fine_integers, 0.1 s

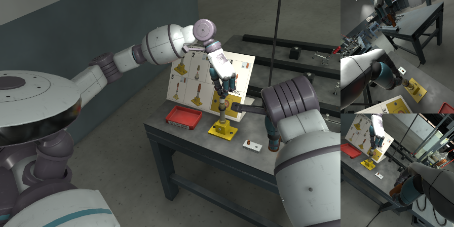R 664 -224 300, 0 0 -100, 90 44 0, 19, tips 22 38 153, 30 81 155, 6 75 154. L 793 109 217, 0 0 -100, 5 100 0, 0, tips 22 -45 153, 25 -70 155, 9 -54 89. Camera 199 -498 849, 38 67 -64, 80 -59 -14
66398,-22404,29997,16620,26625,-32,1934,2184,3826,15271,3007,8108,15484,625,7491,15431,79290,10926,21747,-727,-31399,3,0,2155,-4545,15284,2547,-6951,15474,870,-5353,8930

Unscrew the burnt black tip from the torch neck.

66328,-22357,30087,16615,26622,-29,407,2318,4991,14958,2920,7054,15196,587,7292,15360,79183,11061,21848,4145,-31147,31,0,2361,-6411,14605,2818,-5149,14739,866,-5368,8530
